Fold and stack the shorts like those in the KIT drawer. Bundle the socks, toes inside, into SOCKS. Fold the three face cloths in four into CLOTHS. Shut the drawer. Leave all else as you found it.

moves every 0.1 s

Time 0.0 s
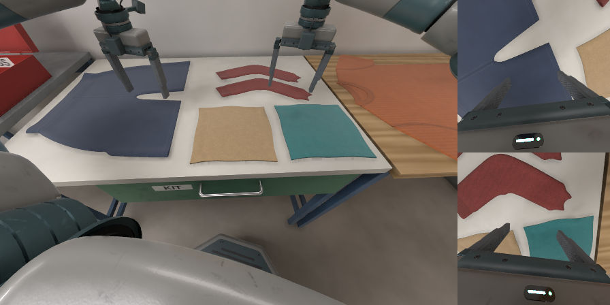C552 R554573374500600500596500472128e604519306 L432574365500600500596500472128e366519313 E516552

R501499499 L501499499
E509497
E533490
E567480
E600470
E623463
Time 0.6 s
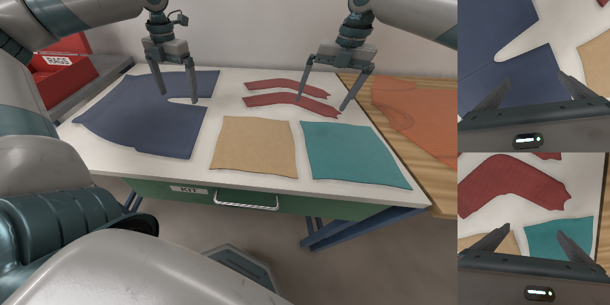C549 R585575358500600500587500452128e618520281 L464575376500600500588500452128e388521340 E529548

E631460
E623462
E600469
E565480
hold
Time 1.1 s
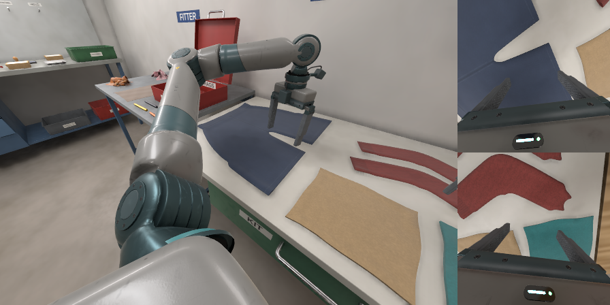C539 R643579290500600500548500412128e630525206 L551580370500600500548500412128e467525380 E562539

R499499499
hold
hold
hold
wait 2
E491500
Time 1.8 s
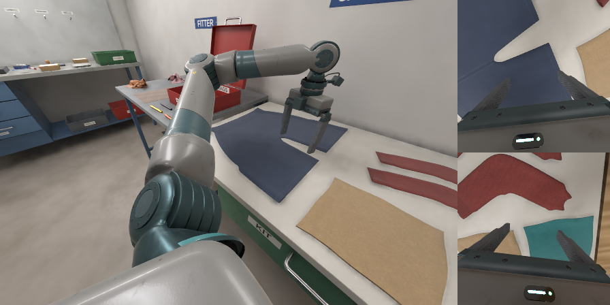C537 R648580279500600500541500409128e628525197 L562580365500600500541500409128e479526382 E566537

E471501
E442502
E412503
E384503
E361504
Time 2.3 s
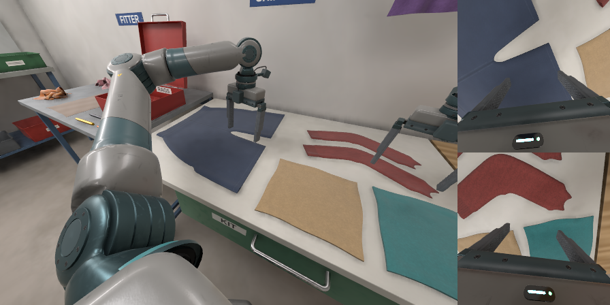C538 R623580322500600500567500426128e630525238 L514580378500600500567500426128e431526368 E548538

E344504
E334505
E331505
E337505
E349504
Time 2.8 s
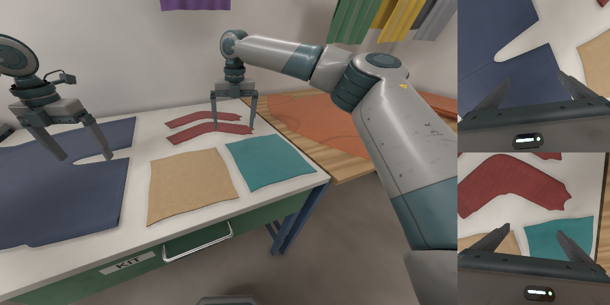C539 R505579381500600500600500503128e573524331 L392579334500600500600500503128e346525265 E498539

E369504
E395503
E425502
E457501
hold
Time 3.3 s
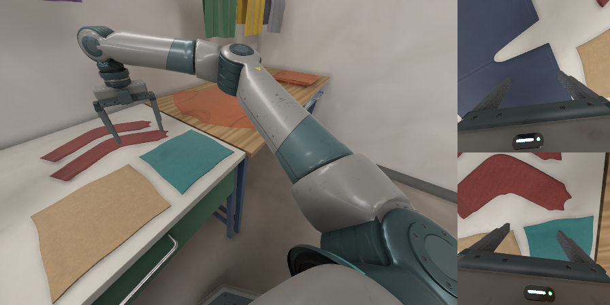C540 R422579360500600500583500555128e506524354 L350579261500600500583500555128e347525177 E466540

hold
hold
hold
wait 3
B495500502
B486500506
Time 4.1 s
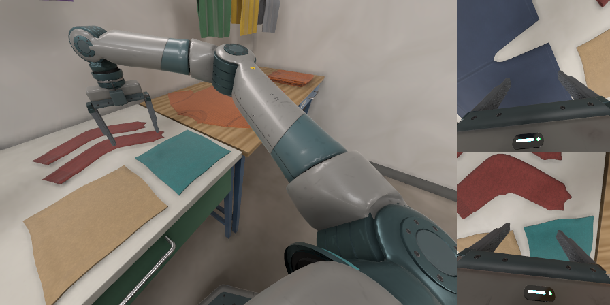C540 R420579359500600500583500556128e504524353 L350579259500600500583500556128e348525174 E466540

B475500511
B466500515
B457499519
B450499523
B444499526
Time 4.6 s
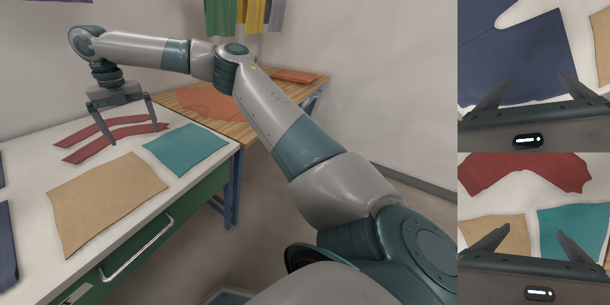C540 R420579358500600500583500556128e505524351 L350579259500600500583500556128e350525170 E466540

B438499527
B434499529
L502498499 B431498531
B429498532
B429498532
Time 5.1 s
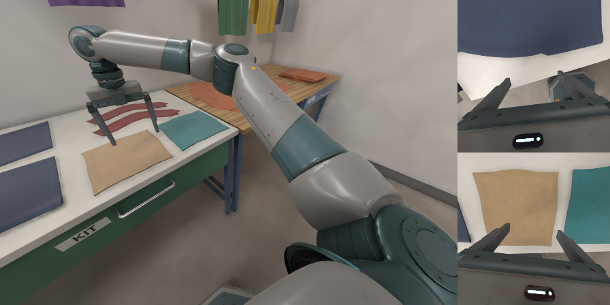C540 R420579359500600500583500556128e504524354 L350579259500600500583500556128e348525175 E466540

B430498532
B433498531
B437499528
B442499526
B448499523
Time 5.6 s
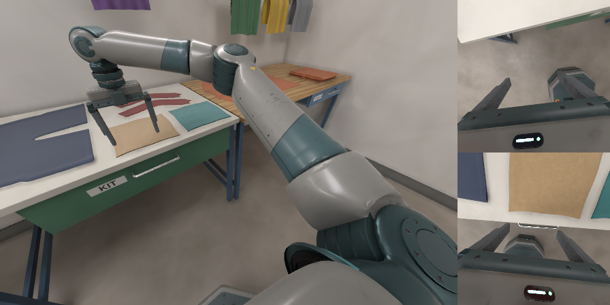C540 R420579359500600500583500556128e504524354 L350579259500600500583500556128e348525175 E466540

B456500520
B464500516
B473500512
B483500508
B493500504
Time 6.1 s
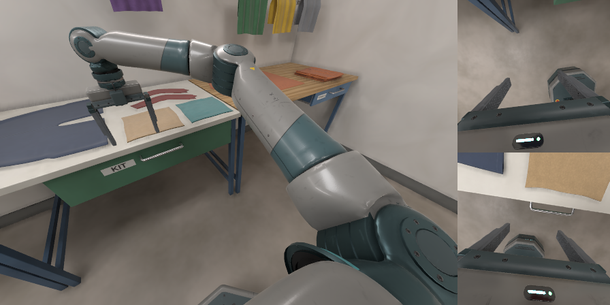C540 R419579359500600500583500556128e503524355 L349579259500600500583500556128e347525176 E466540

hold
hold
hold
hold
hold
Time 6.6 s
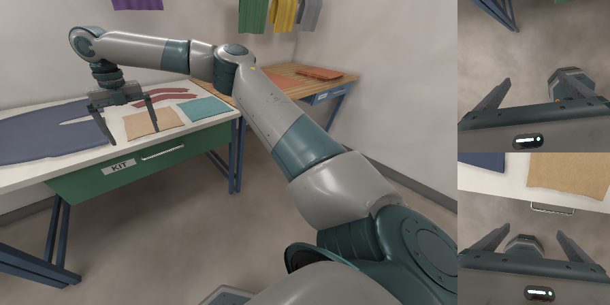C540 R420579359500600500583500556128e504524354 L350579259500600500583500556128e348525175 E466540

hold
hold
E507500
E529500
E561500
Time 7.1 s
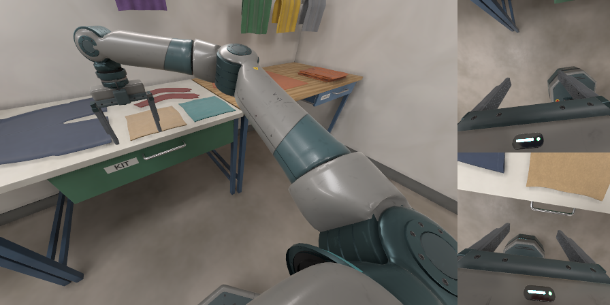C540 R424579361500600500584500554128e508524354 L351579264500600500584500554128e346525180 E467540

E592500
E608500
E604500
E580500
hold
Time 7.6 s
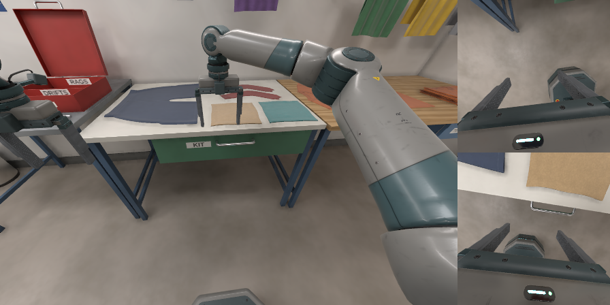C540 R499579381500600500600500507128e569524334 L388579330500600500600500507128e344525258 E496540

hold
hold
hold
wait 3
R501498499 L501498499
R501494499e498497501 L501494499e501495502
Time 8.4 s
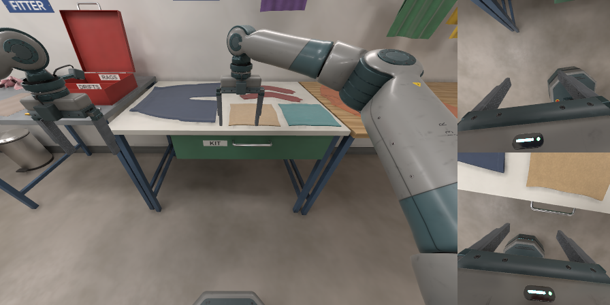C540 R510579381500600500600500500128e577524329 L396579338500600500600500500128e347525270 E500540

R501488499e498491501 L501488499e501490502
R501481499e498484501 L501481499e501482502
R501475498e498478501 L501475499e501477502
R501469498e497473500 L501469499e501472502
R501467499e496471500 L501466499e502470502
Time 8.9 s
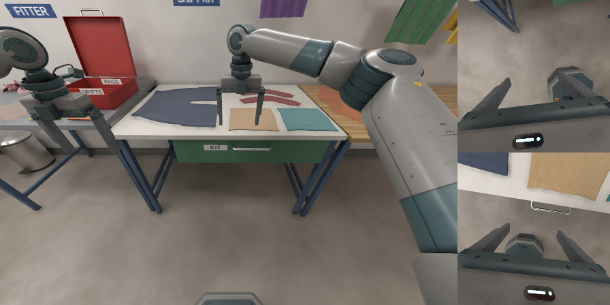C540 R510578381500600500600500500128e577525329 L396578338500600500600500500128e347526270 E500540

R501468499e496472500 L501467499e502471502
R501471499e497475501 L501471499e501474502
R501472499e497475501 L501472499e501474502
R501472499e497475501 L501472499e501474502
R501473499e497475501 L501472499e501474502
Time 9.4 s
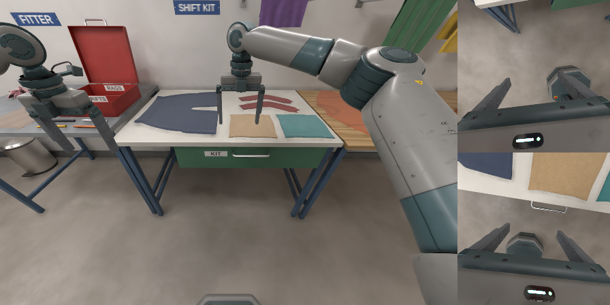C540 R510577381500600500600500500128e577524329 L396577338500600500600500500128e347525269 E500540

R501473499e497476501 L501473498e501474502
R501474499e498476501 L501474499e501474502
R501473499e498476501 L501473499e501474502
R501473499e498475501 L501473499e501474502
R501473499e498475501 L501472499e501473502
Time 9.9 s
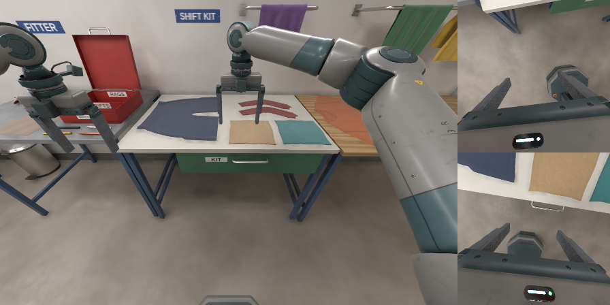C540 R510577381500600500600500500128e577524329 L396577338500600500600500500128e347525269 E500540

R501472499e498474501 L501472499e501473502
R501471499e497474501 L501471499e501472502
R501472499e498474501 L501472499e501473502
R501472498e497474501 L501471499e501472502
R501473498e498475501 L501472499e501473502
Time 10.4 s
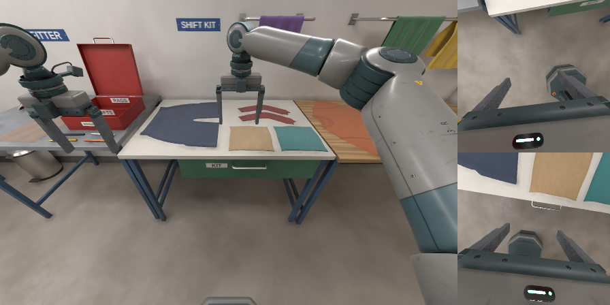C540 R510577381500600500600500500128e577524329 L396577338500600500600500500128e347525269 E500540

R501473498e498475501 L501472499e501473502
R501475499e498476501 L501475498e500474502
R501480499e498479502 L501479498e500477502
R501486499 L501486498e500484502
R501493499
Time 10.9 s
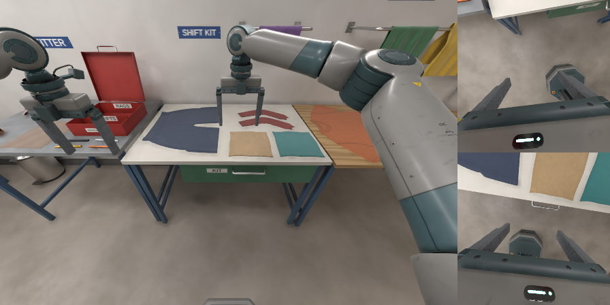C540 R510579381500600500600500500128e577524329 L396579338500600500600500500128e347525269 E500540

hold
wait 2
L501498499
hold
R502500498501499500493
R507508496503494498500
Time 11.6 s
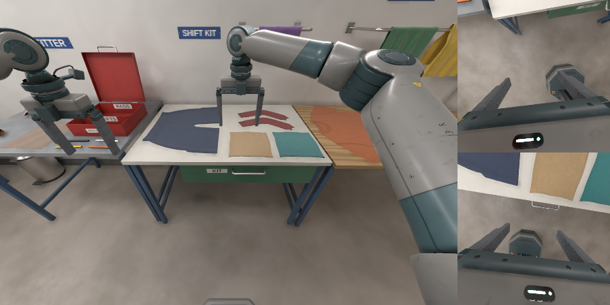C540 R510579381500600500600500500121e577524329 L396579338500600500600500500128e347525269 E500540

R512518493505488496493
R517526492507483494500
R518530492508481493494
R518531493508480493500
R517531494508480493494
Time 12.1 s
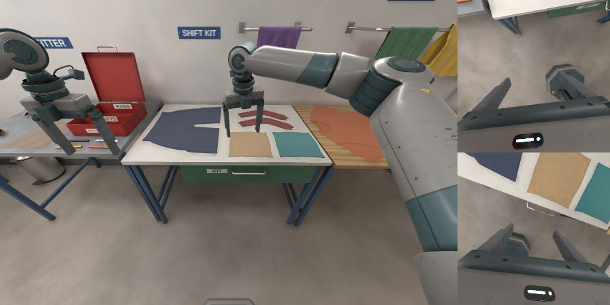C540 R515587379506599509598493518108e585528328 L396579338500600500600500500128e347525269 E500540

R516530495508480494500
R515531495508480493493e517511498
R515531496508480493500e516511498
R514530496508480493493e514511498
R513530497508480493500e514512498
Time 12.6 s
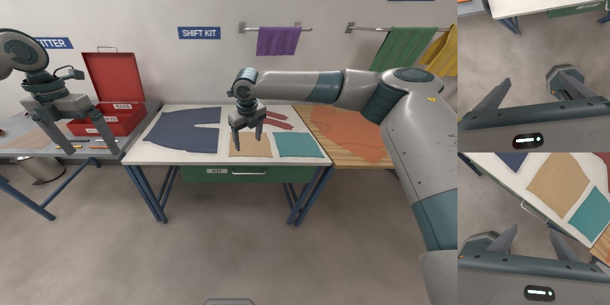C540 R521602377512596524587478545088e592532327 L396579338500600500600500500128e347525269 E500540

R512531498508480494494
R511531498508480494500
R511532499508481494494
R510531499508480493500
R509531500508480493493
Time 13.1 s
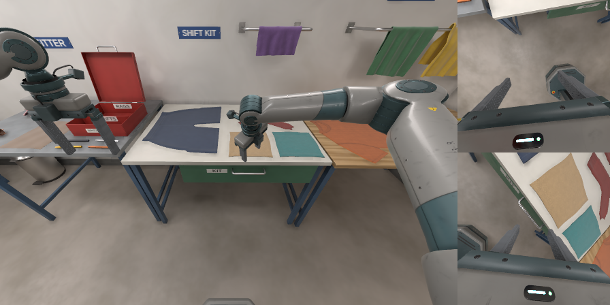C540 R526614377512592538569465563076e598538327 L396579338500600500600500500128e347525269 E500540

R507531500508480493500
R506531500508480493493
R505531500508480493500e508516499
R505531501508480494494e509516498
R504531501508480494500
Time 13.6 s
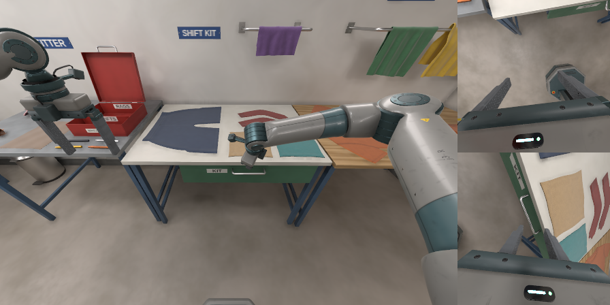C540 R528627378508586551545451575056e602544326 L396579338500600500600500500128e347525269 E500540

R503532501508480494494
R501532500509480493500
R500531501509481493495
R500531502508484493500
R500531505508488494495
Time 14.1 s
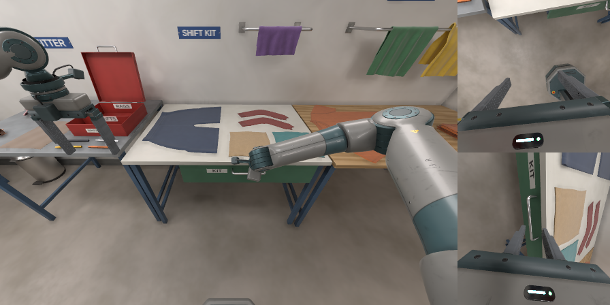C540 R528640379501579561519440577045e604552325 L396579338500600500600500500128e347525269 E500540

R501532509507490494500e492523503
R501532513507492493495e490522504
R501532517507492493500e488523504
R500531517507493494500e487522504
R501522512506494496500e492517502
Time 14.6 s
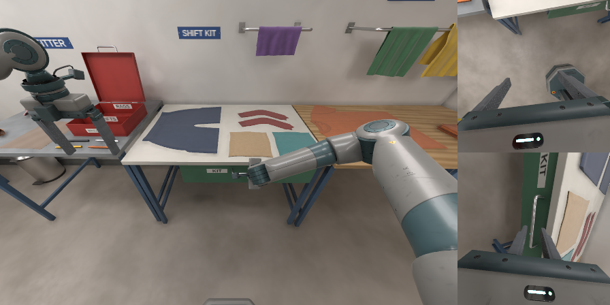C540 R528652383501573568505432573035e601562327 L396579338500600500600500500128e347525269 E500540

R501512506e495510501
Re499505500
hold
hold
hold
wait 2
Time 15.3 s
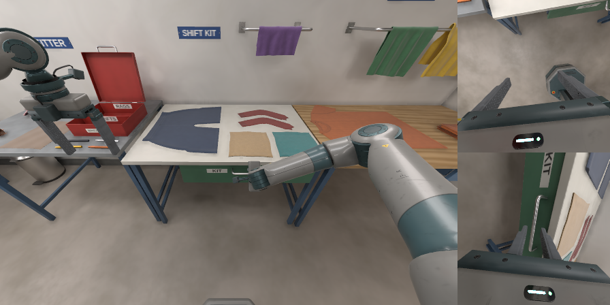C540 R528657386500570571500429570035e600564327 L396579338500600500600500500128e347525269 E500540

R501498499
hold
R501498499
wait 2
R501511511
R501522522
R501526526
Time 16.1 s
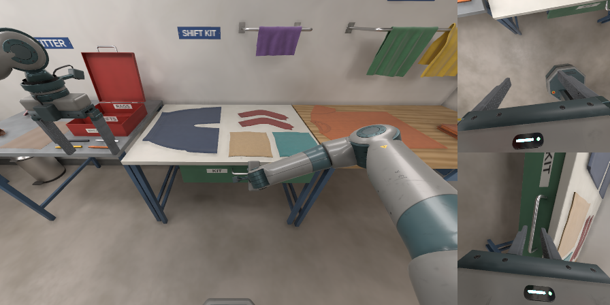C540 R528659389500570571500429570035e599566327 L396579338500600500600500500128e347525270 E500540

R501522522
R501512513
R500506505500500500500
hold
R500499500500500500464
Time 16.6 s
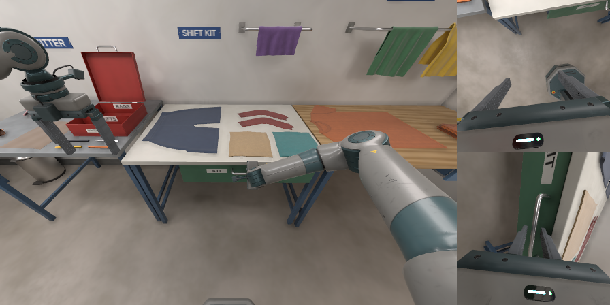C540 R528665395500571571500429571035e596570327 L396579338500600500600500500128e347525269 E500540

hold
hold
hold
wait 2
R501498496
R501498491
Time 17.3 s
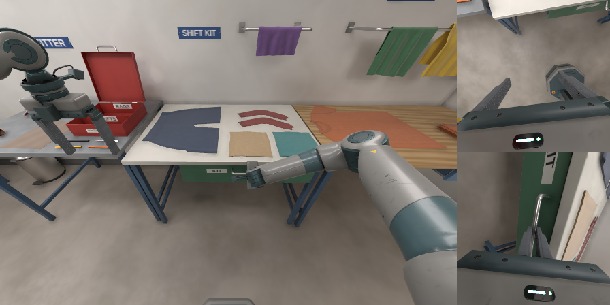C540 R528665394500571571500429571012e596570327 L396579338500600500600500500128e347525269 E500540

R501498486
R501498480
R501498475e502501499
R501499472
R501499467
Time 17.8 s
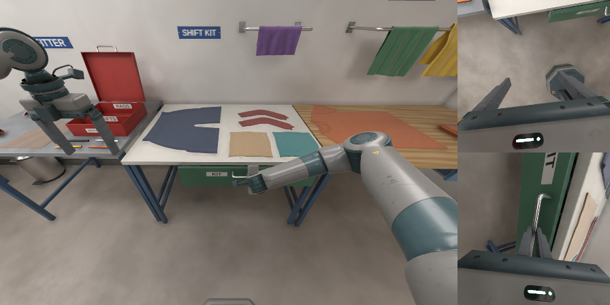C540 R528665388500570571500429570012e598570326 L396579337500600500600500500128e347525269 E500540

R501499462
R501499457
R501499453e504507497
R501499450e502506498
R501499448
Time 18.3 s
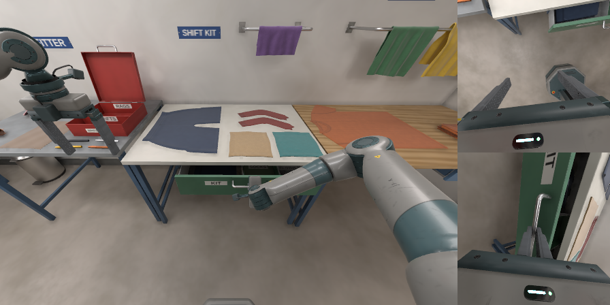C540 R528665370500570571500429570012e600573325 L396579337500600500600500500128e347525269 E500540

R501499447
R501499447
R501499448e498515497
R501499448e496515498
R501499451
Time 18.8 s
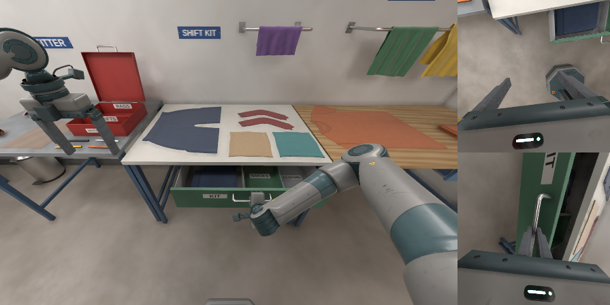C540 R528665349500570571500429570012e600579324 L396579337500600500600500500128e347525269 E500540

R501499453
R501499458
R501499462e493515498
R501499467
R501499470
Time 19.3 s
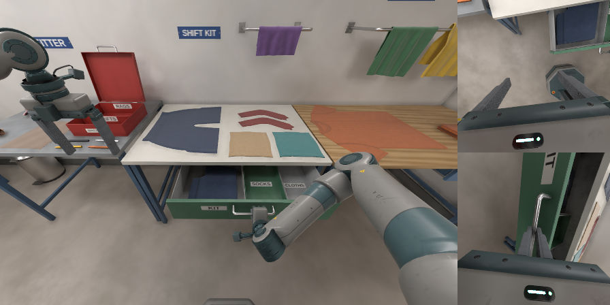C540 R528666335500570571500429570012e598586323 L396579338500600500600500500128e347525269 E500540

R501499473
R501499475
R501499478
R501499480
R502499486
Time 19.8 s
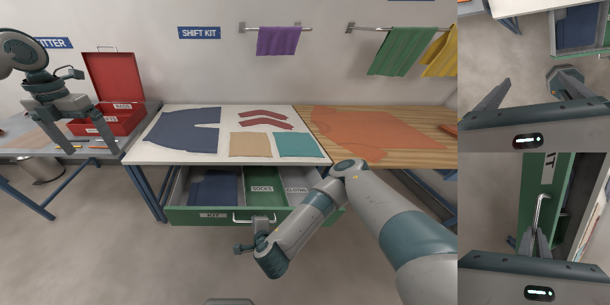C540 R528666326500570571500429570012e595591322 L396579338500600500600500500128e347525269 E500540

hold
hold
hold
R501499492498500500500e498499501
R501499487497500500500e498500501
R501500482496500500500e497503500
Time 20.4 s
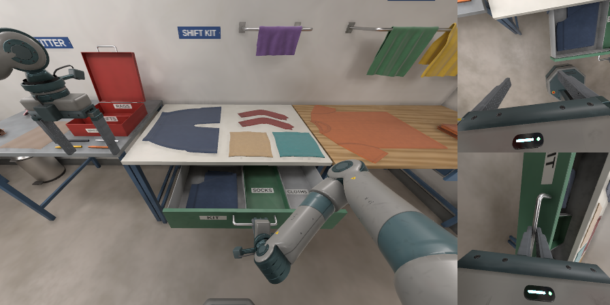C540 R528666323500571570500430571012e594593322 L396579338500600500600500500128e347525269 E500540

R501500480495500500500e498503499
R501500480495500500500e499504499
R501500480495500500500e499504499
R501500480495500500500e499504499
R502500480495500500500e499504499
